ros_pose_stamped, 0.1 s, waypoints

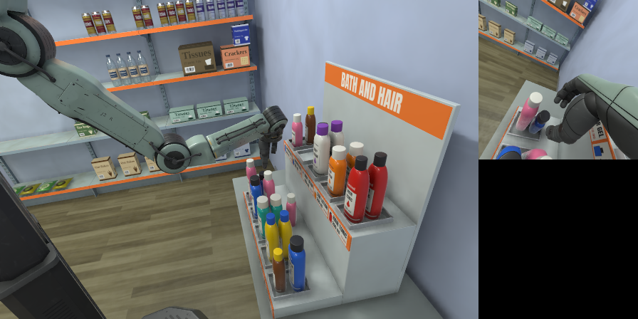R 668 -154 210, -7 9 -99, 80 60 0, 55, tips 19 19 148, 30 93 150, 8 93 150, -13 48 79. Base. Camera -33 -722 748, 60 62 -50, 66 -74 -12
pose: {position: {x: 0.6681, y: -0.1539, z: 0.2100}, orientation: {x: -0.446, y: -0.893, z: -0.026, w: 0.050}}
gripper: {position: 0.0547}
thumb: {thumb_x: 0.0194, thumb_y: 0.0191, thumb_z: 0.1484}
index: {index_x: 0.0304, index_y: 0.0930, index_z: 0.1499}
middle: {middle_x: 0.0083, middle_y: 0.0927, middle_z: 0.1497}
ring: {ring_x: -0.0133, ring_y: 0.0481, ring_z: 0.0793}
base: {forward: 0.0000, left: 0.0000, turn_left: 0.000}

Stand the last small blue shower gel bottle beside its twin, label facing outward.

pose: {position: {x: 0.6762, y: -0.1338, z: 0.1609}, orientation: {x: -0.347, y: -0.935, z: -0.024, w: 0.067}}
gripper: {position: 0.0549}
thumb: {thumb_x: 0.0196, thumb_y: 0.0189, thumb_z: 0.1485}
index: {index_x: 0.0305, index_y: 0.0934, index_z: 0.1500}
middle: {middle_x: 0.0082, middle_y: 0.0931, middle_z: 0.1499}
ring: {ring_x: -0.0132, ring_y: 0.0481, ring_z: 0.0794}
base: {forward: -0.0002, left: 0.0000, turn_left: -0.001}
